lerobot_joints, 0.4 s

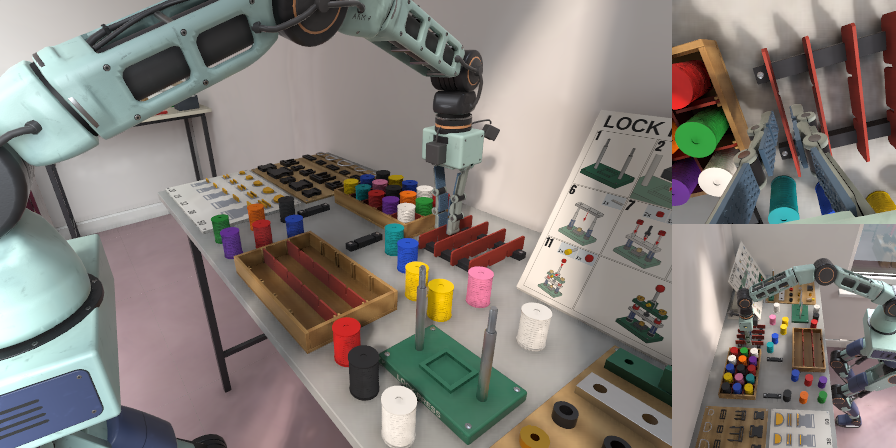R joints -3 64 17 52 -17 66 12, 687 117 823, 0 -1 -100, 11 -99 1, 18. Torso joints 312. Base. Camera 168 -449 1184, 39 81 -43, 89 -46 -5
{"j1.pos": -3.0, "j2.pos": 63.8, "j3.pos": 17.0, "j4.pos": 52.4, "j5.pos": -17.4, "j6.pos": 65.8, "j7.pos": 11.6, "grip.pos": 13, "t1.pos": 312.5, "forward.pos": 0.0, "left.pos": 0.0, "turn_left.pos": 0.0}

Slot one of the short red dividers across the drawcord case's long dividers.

{"j1.pos": -3.1, "j2.pos": 64.4, "j3.pos": 16.8, "j4.pos": 52.6, "j5.pos": -17.4, "j6.pos": 65.0, "j7.pos": 11.6, "grip.pos": 13, "t1.pos": 312.5, "forward.pos": -0.1, "left.pos": 0.1, "turn_left.pos": 0.0}
